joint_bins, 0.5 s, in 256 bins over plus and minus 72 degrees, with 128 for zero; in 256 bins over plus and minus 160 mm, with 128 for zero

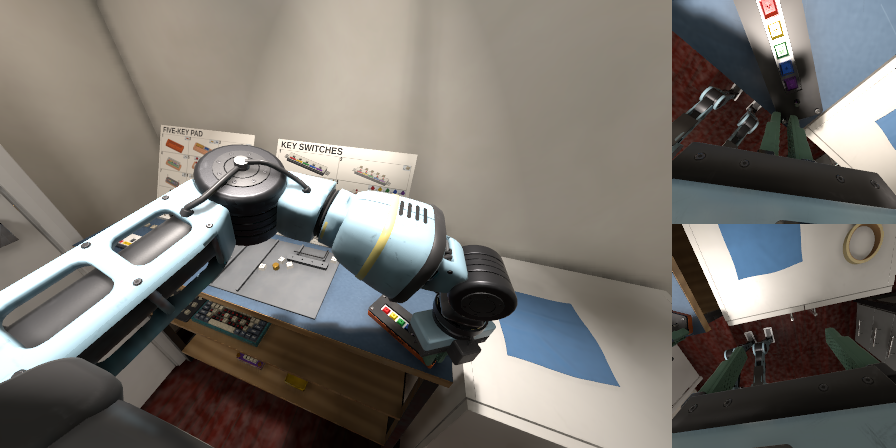R joints -3 114 41 115 -68 89 -141, 415 -378 201, 0 0 -100, 0 -100 0, 110. L joints 126 -2 -107 90 100 -73 120, 425 -82 36, 0 0 -100, 51 -86 0, 12. Torso joints 410. Base. Camera 194 28 471, 76 25 -60, 32 -95 0

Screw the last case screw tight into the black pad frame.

128 128 128 128 128 128 128 255 132 127 124 128 133 133 202 27 128 128 128 128
